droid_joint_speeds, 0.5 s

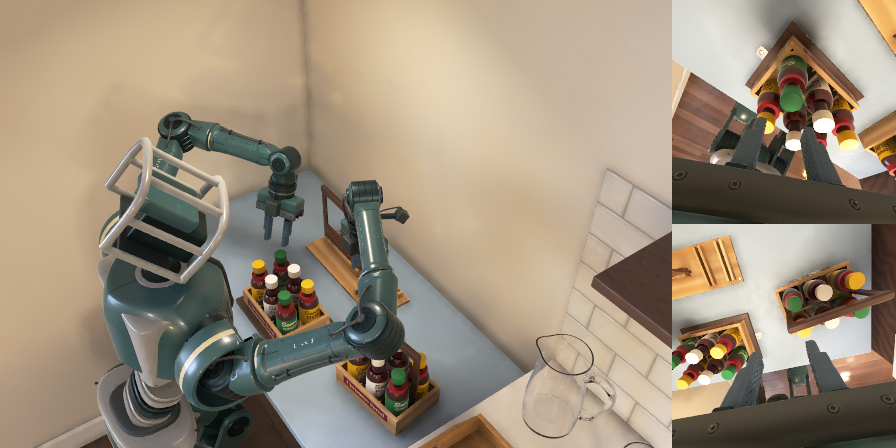R joints 125 37 -98 98 -61 100 -118, 418 -150 326, 0 0 -100, -1 -100 0, 50. L joints 114 46 -104 109 125 -89 88, 367 158 217, -27 -14 -95, 46 -89 0, 40. Torso joints 355. Base. Camera -226 -1058 1440, 40 63 -66, 84 -55 -2

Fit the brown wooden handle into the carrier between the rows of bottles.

[0.00, 0.00, 0.00, 0.00, 0.00, 0.00, 0.00, 0.55, 0.08, -0.14, -0.06, -0.41, -0.09, 0.02, 0.41, 0.69, 0.000, 0.000, 0.000, 0.000]
